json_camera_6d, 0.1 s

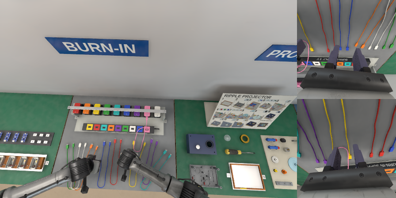R -107 358 790, 1 36 93, -100 -4 2, 34. L -297 354 707, -2 32 95, -99 -17 3, 38. Base. Head 0 69. Camera 941, 0 -36 -93
{"right": {"position": [-0.107, 0.358, 0.790], "rotation": [-0.041, 0.933, -0.356, -0.999, -0.035, 0.022], "gripper": 0.034}, "left": {"position": [-0.297, 0.354, 0.707], "rotation": [-0.167, 0.934, -0.315, -0.986, -0.165, 0.034], "gripper": 0.038}, "base": [0.000, 0.000, 0.000], "head": [-0.001, 1.199]}

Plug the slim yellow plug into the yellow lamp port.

{"right": {"position": [-0.106, 0.363, 0.805], "rotation": [-0.041, 0.934, -0.356, -0.999, -0.037, 0.018], "gripper": 0.034}, "left": {"position": [-0.297, 0.354, 0.708], "rotation": [-0.046, 0.932, -0.359, -0.999, -0.045, 0.011], "gripper": 0.038}, "base": [0.000, 0.000, 0.000], "head": [-0.002, 1.199]}
